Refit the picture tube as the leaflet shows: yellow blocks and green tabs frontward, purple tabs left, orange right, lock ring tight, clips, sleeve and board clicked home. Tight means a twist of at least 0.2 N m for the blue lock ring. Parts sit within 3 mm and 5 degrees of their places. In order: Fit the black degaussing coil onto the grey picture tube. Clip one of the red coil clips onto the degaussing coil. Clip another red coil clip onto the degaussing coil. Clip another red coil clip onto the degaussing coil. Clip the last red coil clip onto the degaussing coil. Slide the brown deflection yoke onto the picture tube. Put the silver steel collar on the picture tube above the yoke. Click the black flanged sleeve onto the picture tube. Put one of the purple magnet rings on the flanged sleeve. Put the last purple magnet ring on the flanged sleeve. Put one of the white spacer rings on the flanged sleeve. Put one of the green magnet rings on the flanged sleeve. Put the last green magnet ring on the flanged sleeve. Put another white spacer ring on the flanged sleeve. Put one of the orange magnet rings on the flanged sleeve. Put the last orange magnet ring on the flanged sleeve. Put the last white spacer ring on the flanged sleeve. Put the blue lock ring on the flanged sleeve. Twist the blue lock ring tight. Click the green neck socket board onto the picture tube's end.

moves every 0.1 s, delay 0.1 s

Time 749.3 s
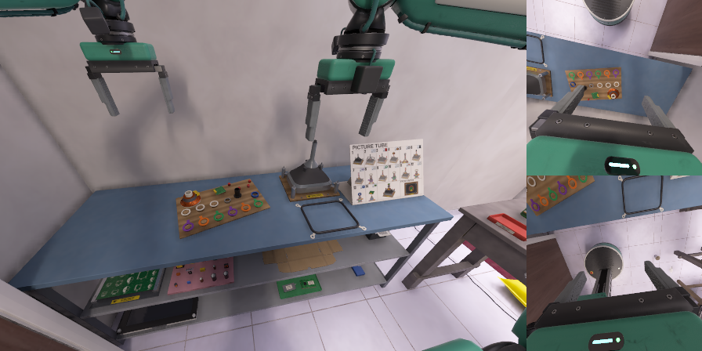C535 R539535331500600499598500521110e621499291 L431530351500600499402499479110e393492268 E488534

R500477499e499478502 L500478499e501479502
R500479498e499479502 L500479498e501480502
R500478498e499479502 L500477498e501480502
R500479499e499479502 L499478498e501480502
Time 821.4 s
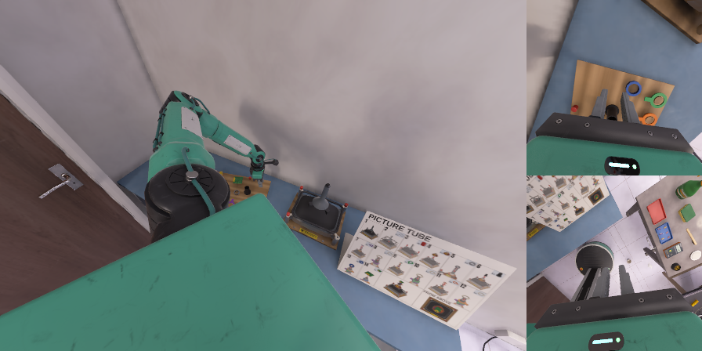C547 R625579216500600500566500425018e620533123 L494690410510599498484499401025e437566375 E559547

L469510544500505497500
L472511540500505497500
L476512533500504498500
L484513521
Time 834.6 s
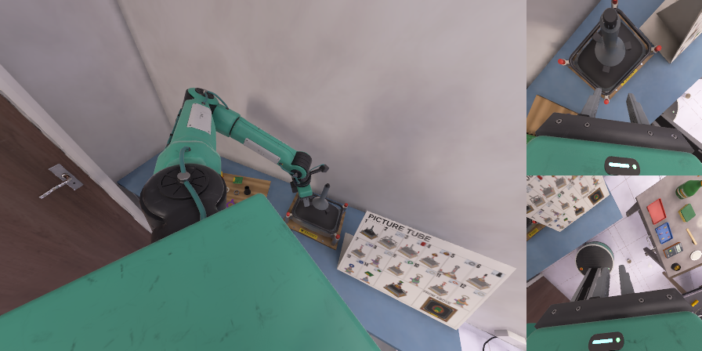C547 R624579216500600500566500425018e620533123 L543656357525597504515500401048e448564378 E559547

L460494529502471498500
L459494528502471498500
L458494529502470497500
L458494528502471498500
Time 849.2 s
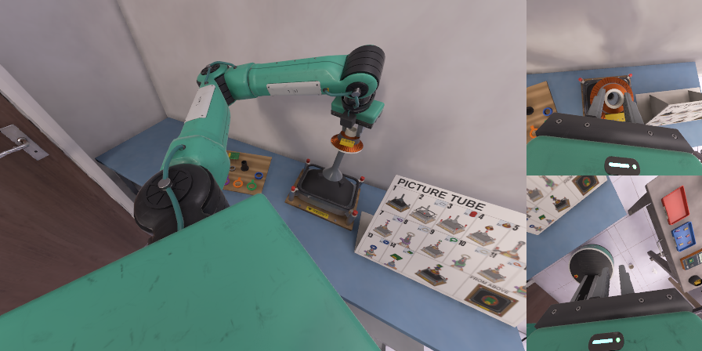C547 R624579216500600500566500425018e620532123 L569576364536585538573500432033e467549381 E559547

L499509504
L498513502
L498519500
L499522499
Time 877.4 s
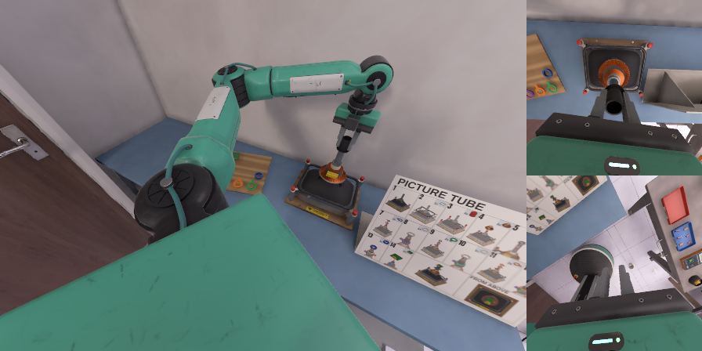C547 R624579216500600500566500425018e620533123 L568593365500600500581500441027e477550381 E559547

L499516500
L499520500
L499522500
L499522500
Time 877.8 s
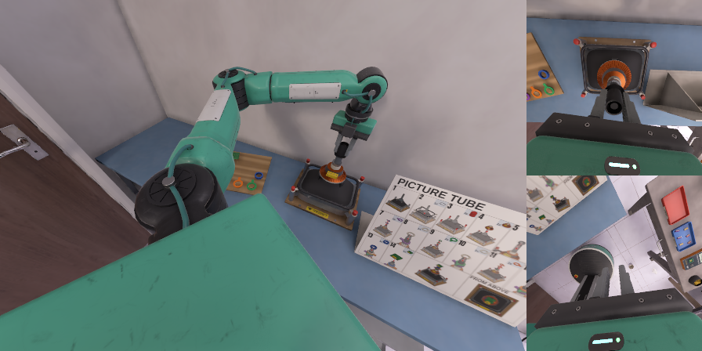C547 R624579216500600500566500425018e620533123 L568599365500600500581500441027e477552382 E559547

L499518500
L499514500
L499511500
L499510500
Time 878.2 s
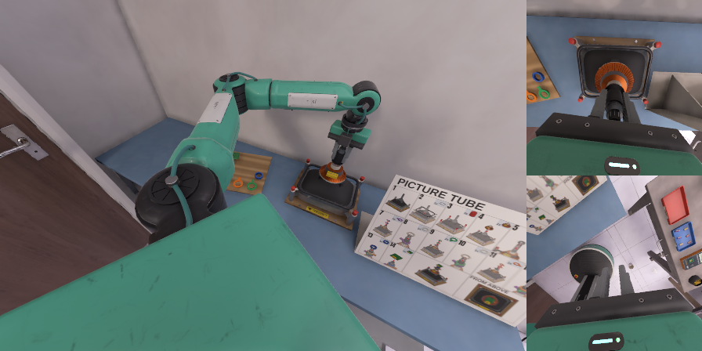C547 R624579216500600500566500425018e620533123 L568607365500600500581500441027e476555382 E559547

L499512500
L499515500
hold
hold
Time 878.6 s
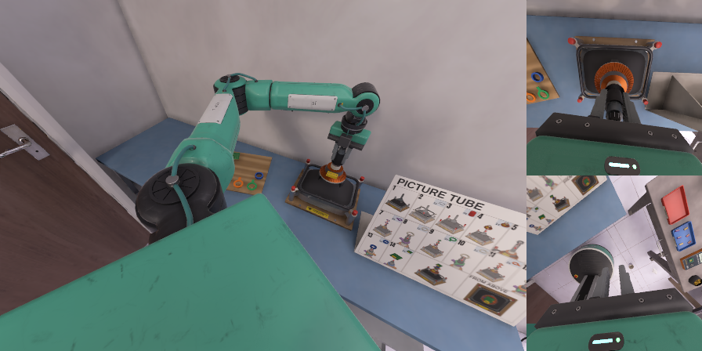C547 R625579216500600500566500425018e620533124 L568607365500600501581500441027e477556383 E559547

L499510500
L499505500
L499500500
L498496500
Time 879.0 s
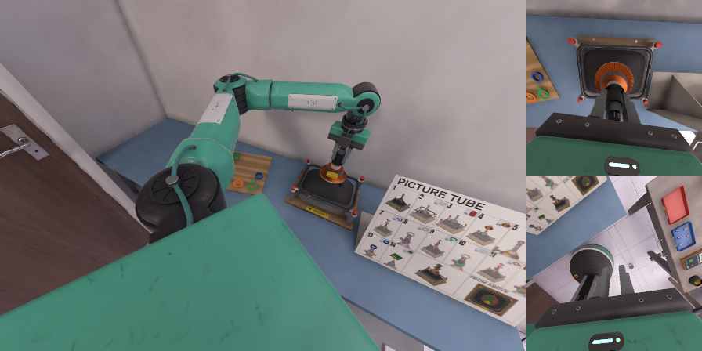C547 R625579216500600500566500425018e620533124 L568607365500600500581500441027e477556382 E559547

hold
L499495500
hold
hold
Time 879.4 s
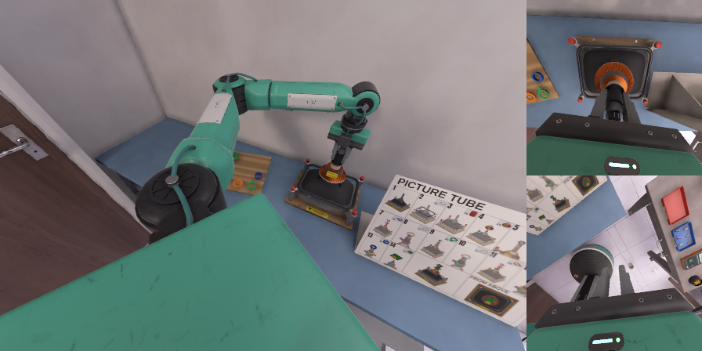C547 R624579216500600500566500425018e619533123 L568607365500600500581500441027e476556382 E559547

hold
L499495500500500500513
hold
hold
hold
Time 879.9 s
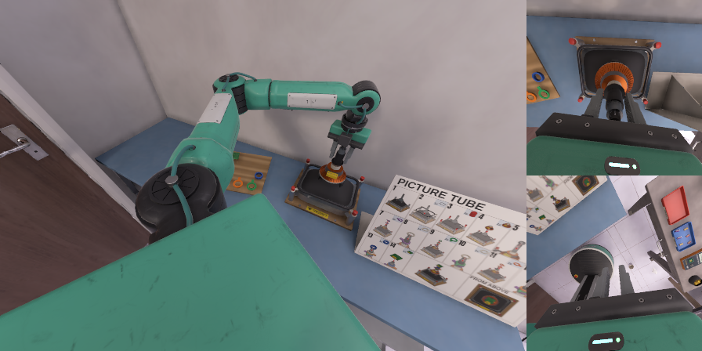C547 R624579216500600500566500425018e620533123 L568606365500600500581500441040e476556382 E559547

L499496499
L499490499
L499479499e502491500
L499466499e505485499
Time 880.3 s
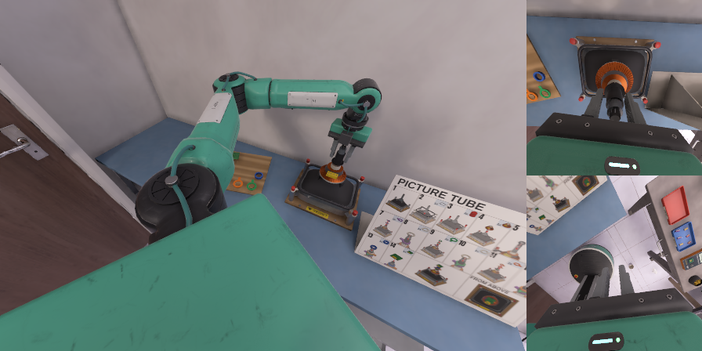C547 R624579216500600500566500425018e620533123 L568604365500600500581500441040e476555382 E559547

L499455499
L498447499
L495448500
L488456501
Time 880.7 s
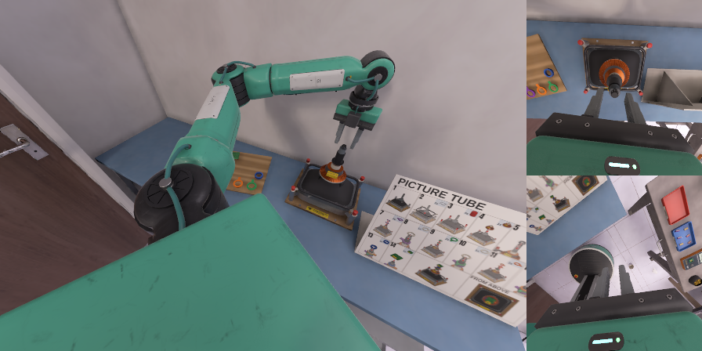C547 R624579216500600500566500425018e620533123 L568587365500600500581500441040e477548381 E559547

L478471503500501500514
L467492505
L459510506500500500500
L455523507
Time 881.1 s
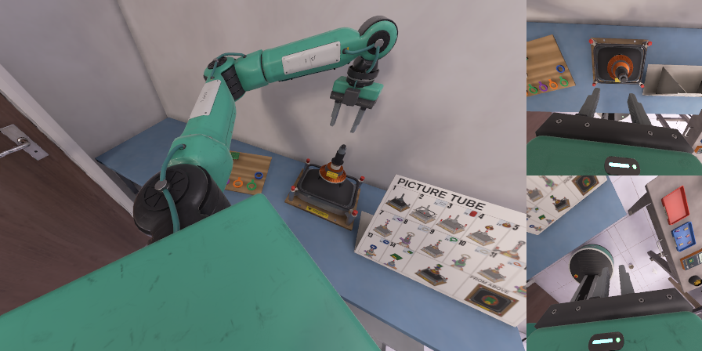C547 R624579216500600500566500425018e619533123 L559575366500600501580500441054e471545381 E559547

L454529507
L454531506
L454531506
L454531506
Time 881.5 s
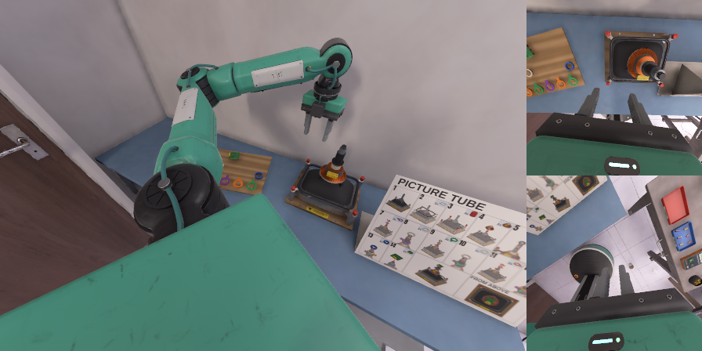C547 R624579216500600500566500425018e620533123 L541586369500600500581500441054e451552379 E559547

L455530506
L454531506
L454530506
L454531507
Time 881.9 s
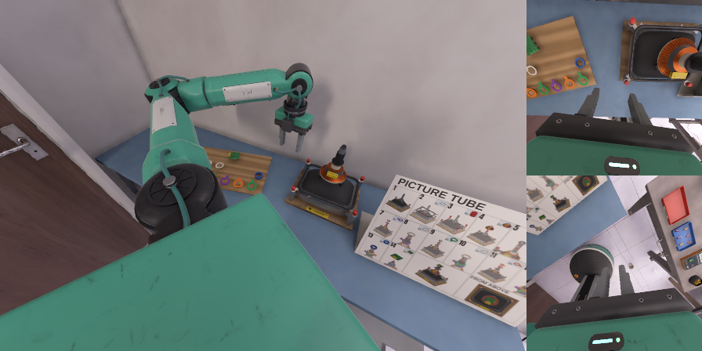C547 R625579216500600500566500425018e620533123 L522599372500600500581500441054e429556372 E559547

L454531506
Re501500502 L454531506e460503471
L455530506
L455531507
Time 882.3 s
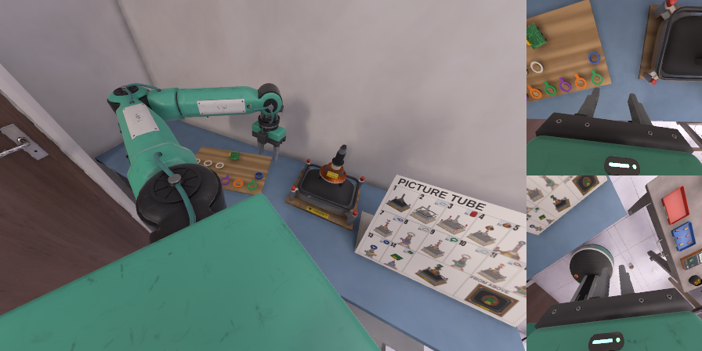C547 R625579216500600500566500425018e620533123 L501614375500600500581500441054e407557357 E559547

L454531506
L454530506e471497470
L455530506e476498472
L455530507e477498472
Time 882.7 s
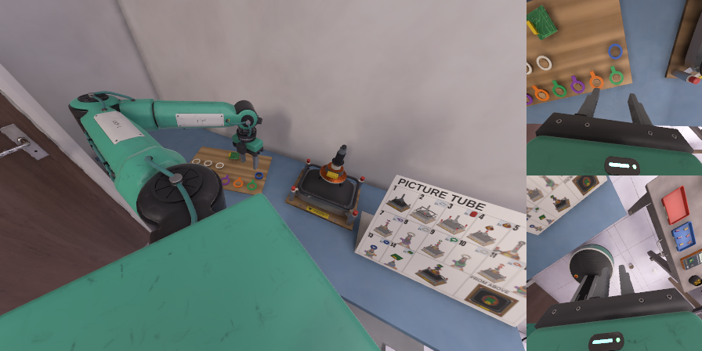C547 R625579216500600500566500425018e620533123 L484626377500600500580500441054e397556347 E559547

L453531507
L454531506
L459529505
L466528504e493499488
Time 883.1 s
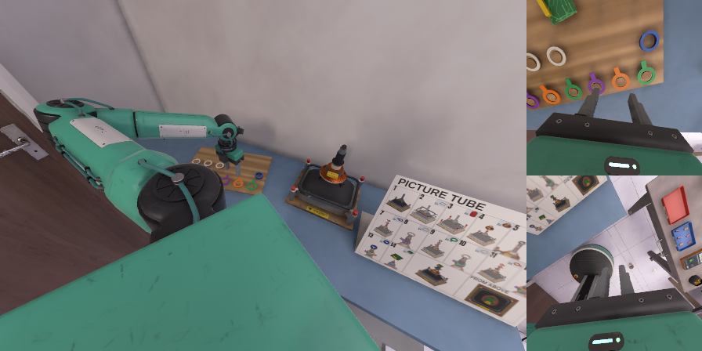C547 R625579216500600500566500425018e620533123 L463641381500600500580500441054e388554334 E559547

Re499497500 L478524503e495502495
L489519501
L497511500
L499505499
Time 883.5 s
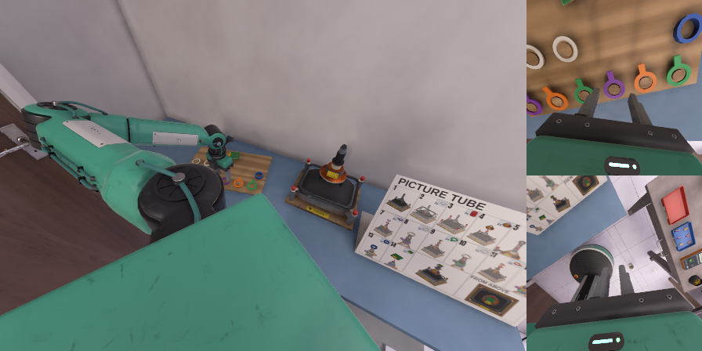C547 R625579216500600500566500425018e620532123 L455650382500600500580500441054e387554333 E559547

hold
hold
hold
hold
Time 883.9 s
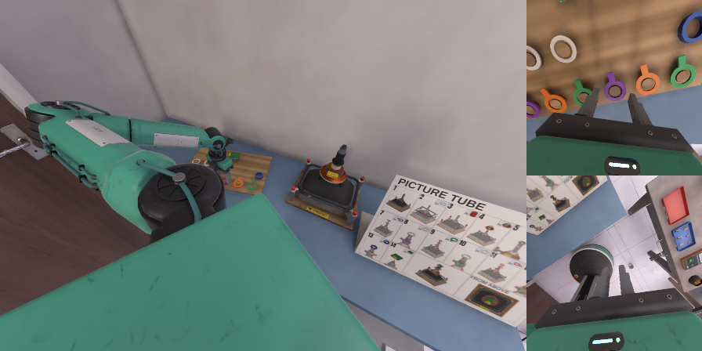C547 R625579216500600500566500425018e620532123 L455651382500600500580500441054e387554333 E559547

hold
L501499499
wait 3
L500502499500499500500
L500505499500498500500
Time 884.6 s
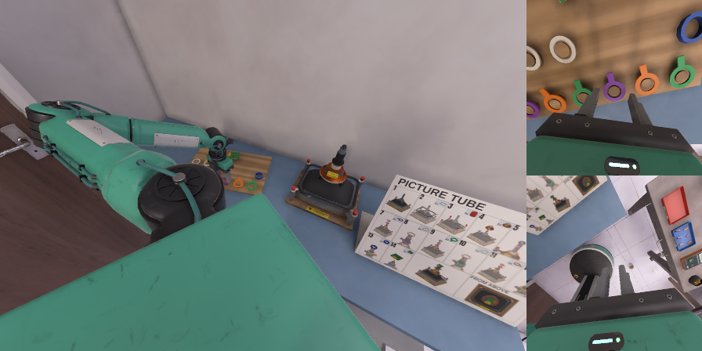C547 R625579216500600500566500425018e620532123 L455651382500600500580500441054e387554334 E559547

L501508499500498500500
L500509499
L500507500
L500504500
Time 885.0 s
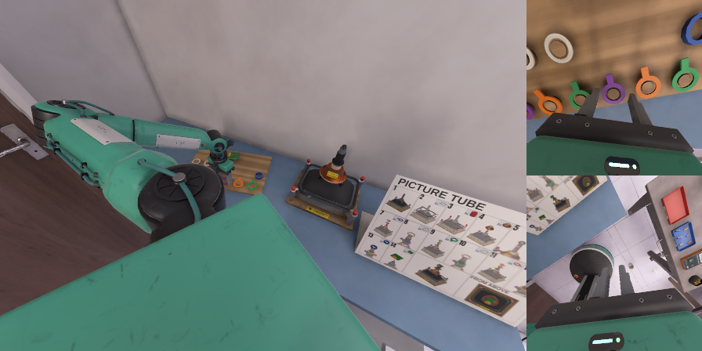C547 R625579216500600500566500425018e620532123 L455654382500600500582500442054e389554335 E559547

L500502499
hold
L499499499
L499499499500499500460
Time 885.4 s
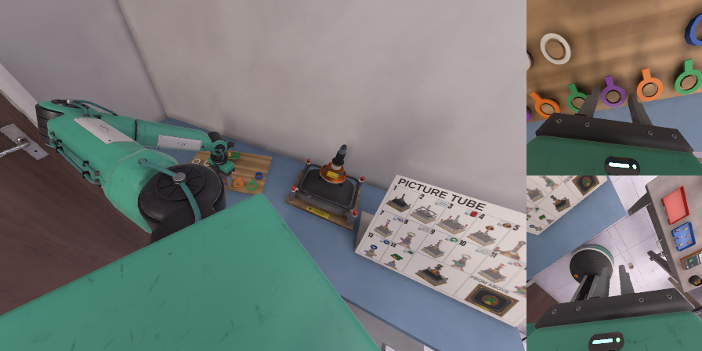C547 R625579216500600500566500425018e620532123 L456656382500600500582500442054e389554336 E559547

L499499499500499500460
L500499499500500500460
L500499499500500500490
L500499499500500500490
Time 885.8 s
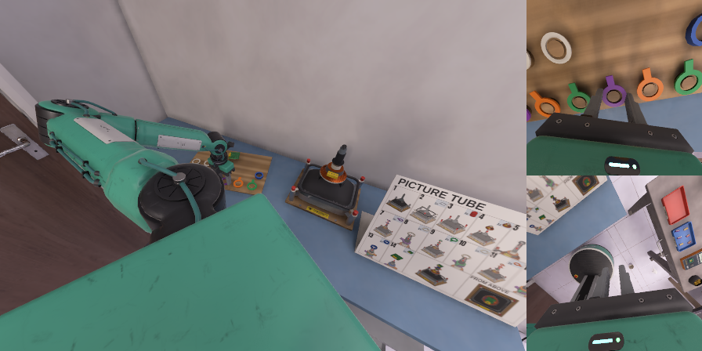C547 R625579216500600500566500425018e620532123 L455656382500600500582500443041e389554336 E559547

L499499499500500500490
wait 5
L500492499e496502495
L502485499
L512477497501496500500
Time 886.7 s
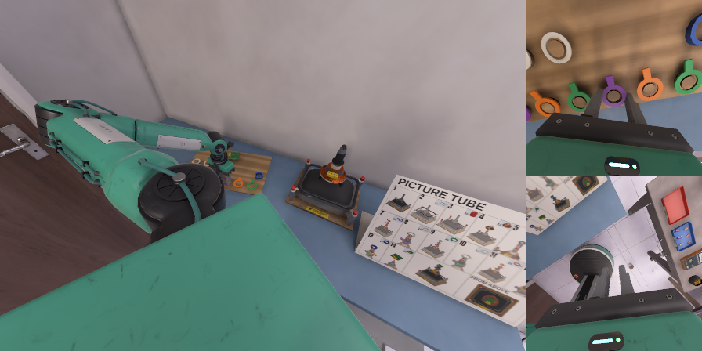C547 R625579216500600500566500425018e620532123 L455655382500600500582500443041e389555335 E559547

L523471495500492500500
L536469493500489500500
L544470492500486500500e514507521
L547470492500484500500e517509526
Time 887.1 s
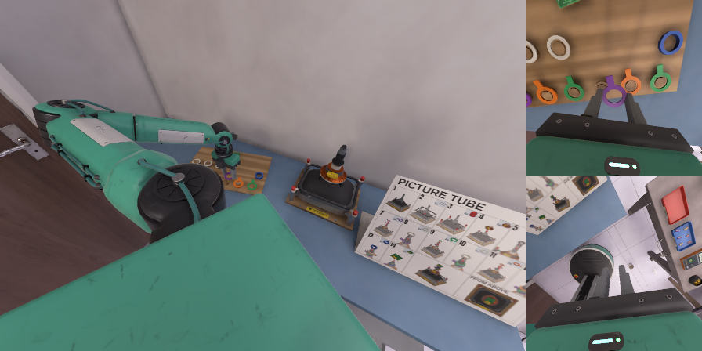C547 R625579216500600500566500425018e620532124 L467643380500600500589500454041e391556340 E559547

L547469492500484500500
L548469491499484500500
L548470491499484500500
L548470491500484500500
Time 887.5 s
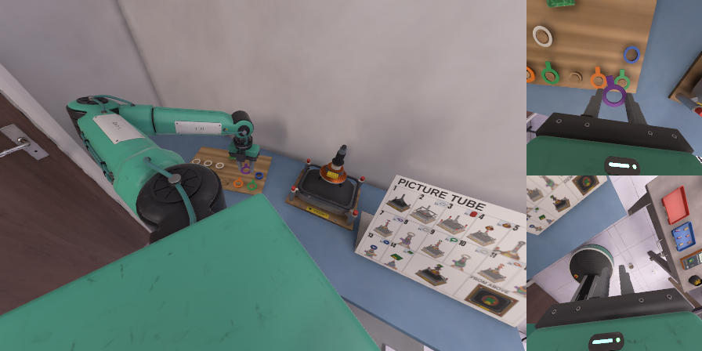C547 R625579216500600500566500425018e620532123 L487630377500600500597500476041e402557352 E559547

L548470491500485500500
L548470491500485499500
L547470492500484500500
L547470492500484500500
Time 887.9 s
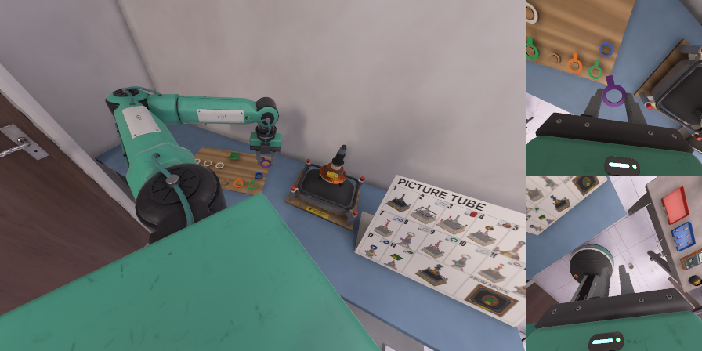C547 R625579216500600500566500425018e620532123 L505619374500600500600500496041e413558362 E559547

L549469491500484500500
L548469491500484500500
L547469491500484500500e551490520
L548469491500484499500e552488518
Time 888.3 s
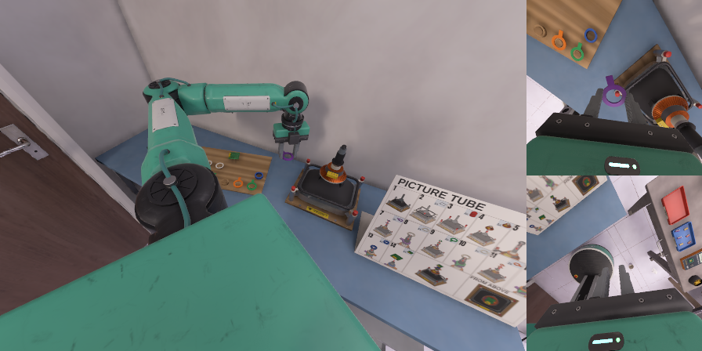C547 R625579216500600500566500425018e620532123 L525607371499600500598501519041e433556373 E559547

L547470492500484499500e552487514
L548470491500484500500e554487512
L548469491500484500500e555484508
L546471491501485500500
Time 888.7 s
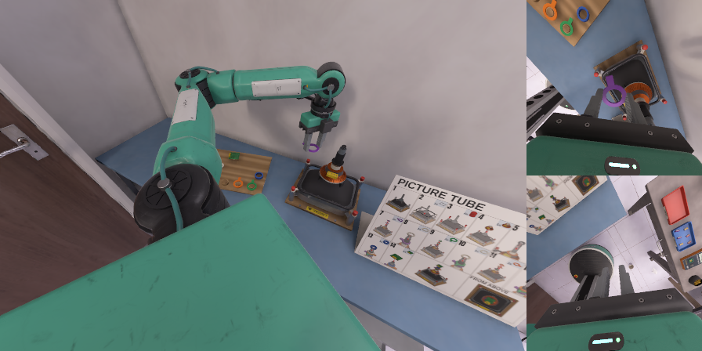C547 R625579216500600500566500425018e620532123 L546595368500600500591500542041e455551380 E559547

L542474492501486500500
L534484494500488500500
L526496495500491499500
L514507497500495499500
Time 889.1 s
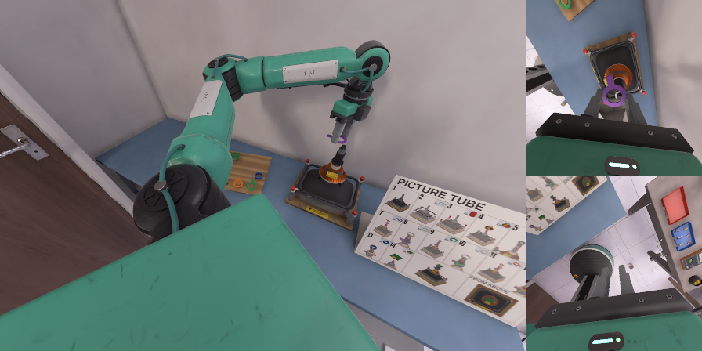C547 R624579216500600500566500425018e619532123 L564585365499600500580501560041e474545381 E559547

L505511499
L500508500
hold
hold
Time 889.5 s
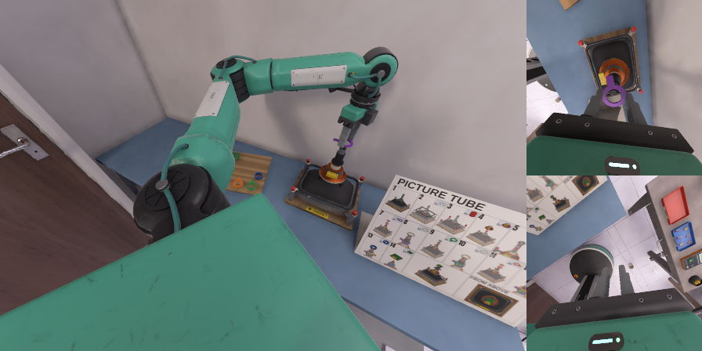C547 R624579216500600500566500425018e619532123 L568588365499600500577500563041e477546381 E559547

hold
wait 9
L498505499500499500500
L498511499
L498516499
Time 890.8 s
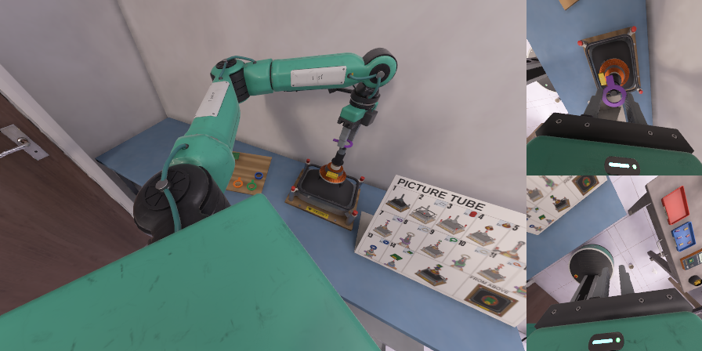C547 R624579216500600500566500425018e619532123 L568589365500600500577500563041e477546381 E559547

L499517500
L499516500
L499512500
L499507499
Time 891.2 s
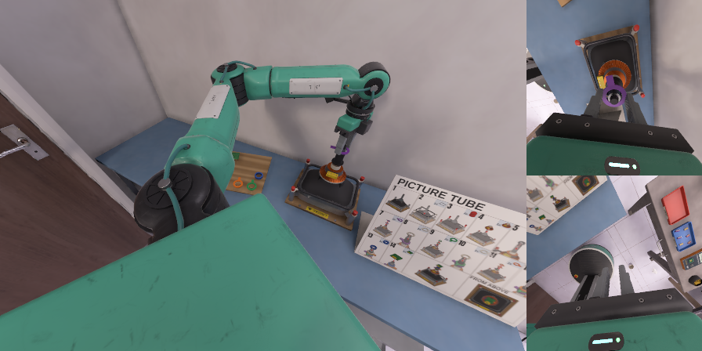C547 R624579216500600500566500425018e619532123 L568596365499600500577500564041e477549381 E559547

L499506499
hold
hold
hold
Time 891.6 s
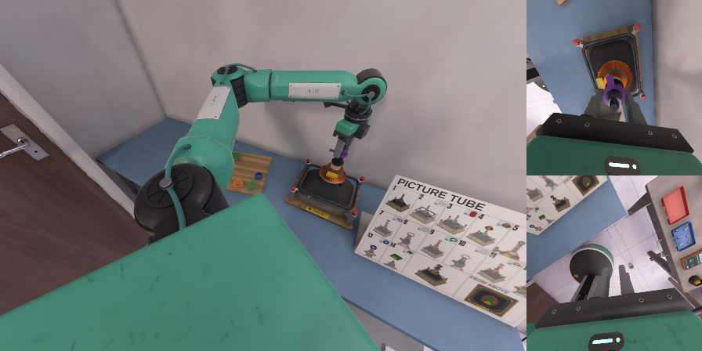C547 R624579216500600500566500425018e619532123 L568599365499600500577500564041e476550381 E559547

L499504500
L499511500
L499517499
L499518499e502503500
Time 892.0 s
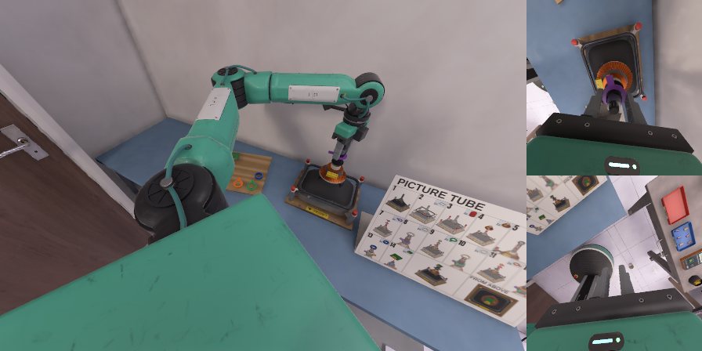C547 R624579216500600500566500425018e619532123 L568602365500600500577500564041e476551382 E559547

L499514499
L499507500
L499503500
L499501499501500500513
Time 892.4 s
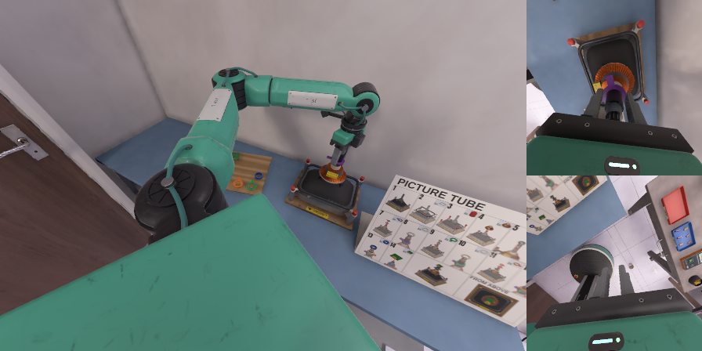C547 R624579216500600500566500425018e619532123 L567607365499600500577500564041e476552381 E559547

hold
L499499499500500500500
hold
hold
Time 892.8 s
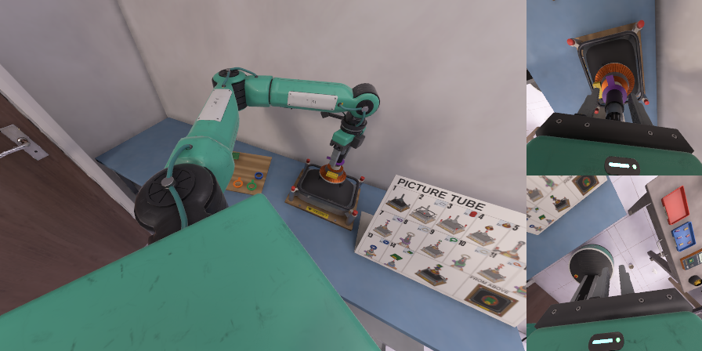C547 R624579216500600500566500425018e619532123 L567608365499600501577500564054e476552382 E559547

hold
L499493500
L499484499
L499469499
L499457499
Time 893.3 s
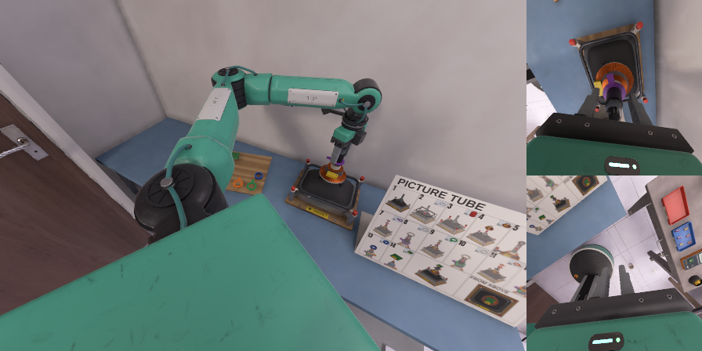C547 R624579216500600500566500425018e619532123 L567604365499600501577500564054e476551381 E559547

L499448499
L497446499
L489452501500502500500e497483498
L479461503500505500500e487485498
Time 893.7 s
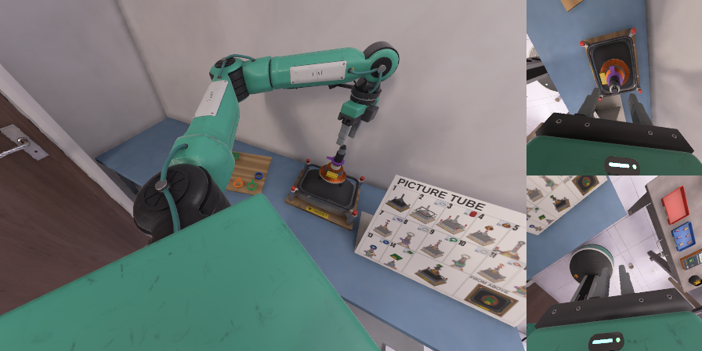C547 R624579216500600500566500425018e619532123 L567582365500600501577500564054e477545381 E559547

L465480506500509500500e471498500
L455498508500512500500e461508500
L449514509500513501500
L449521509500513501500
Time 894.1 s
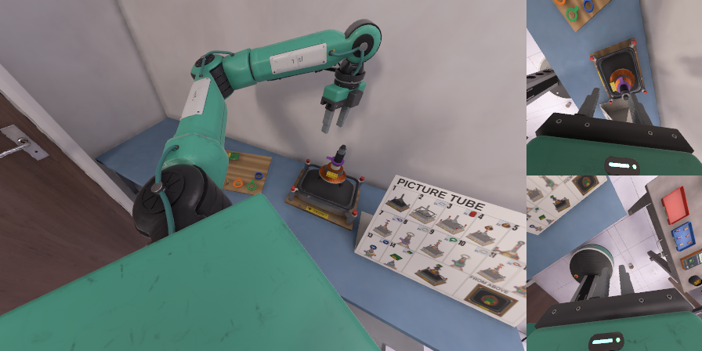C547 R624579216500600500566500425018e619532123 L552577367500600501585500552054e465544381 E559547

L449524509500513500500
L448524508500513500500
L447524508500513500500
L448523508500513500500
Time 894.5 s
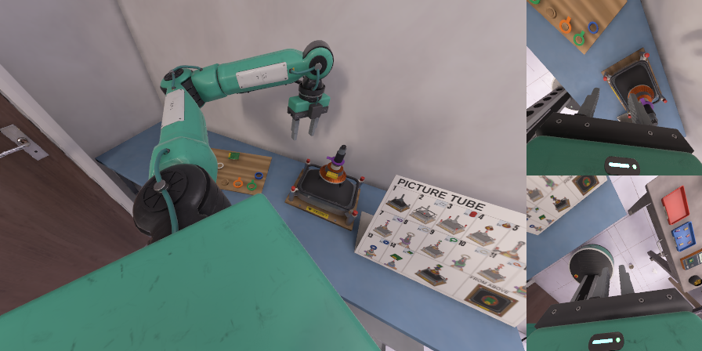C547 R624579216500600500566500425018e620532123 L531587371500600501594500535054e443551377 E559547

L448524509500513500500
L449523508500513501500
L449524508500513501500
L449524508500513500500e455512467
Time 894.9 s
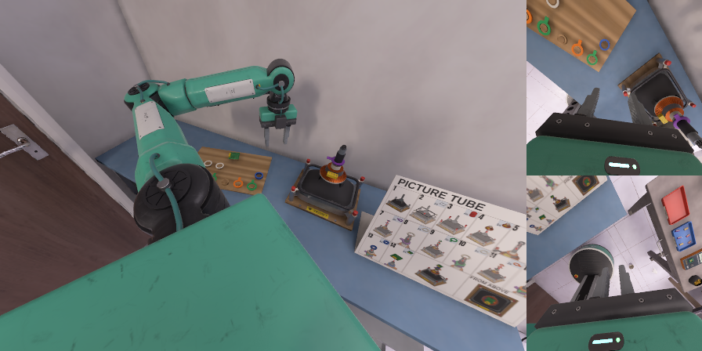C547 R625579216500600500566500425018e620532123 L509597375500600501599500517054e421557367 E559547

L449523509500512500500e456513465
L450523508500512500500e460510464
L449524508500513500500e463507462
L449523508500513500500e466507461
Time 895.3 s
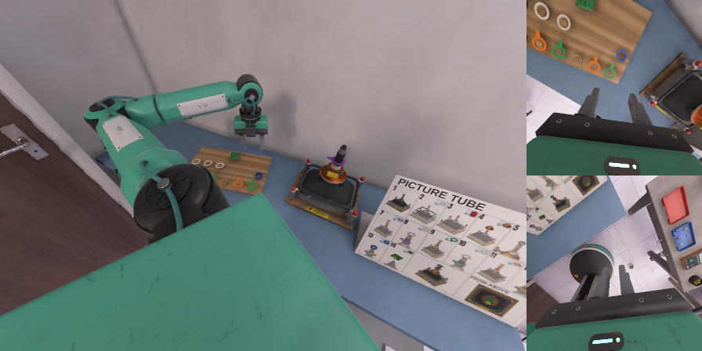C547 R625579216500600500566500425018e620532123 L488607378500600500600500498054e402561352 E559547

L449522509501513500500e470506461
L449523509501513500500e474504462
L448524508500513500500e477503463
L448524508500513500500e480500465
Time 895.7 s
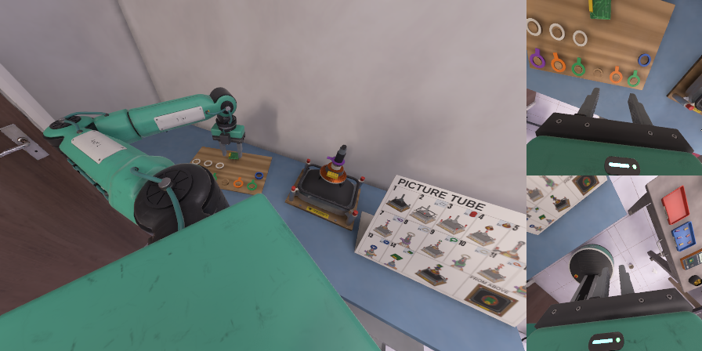C547 R625579216500600500566500425018e620532123 L467618382500600500598500479054e389564335 E559547

L449524508501513500500e483500467
L449523509501513500500e486500470
L449523509500513500500e489501474
L448524508500514501500e491501477
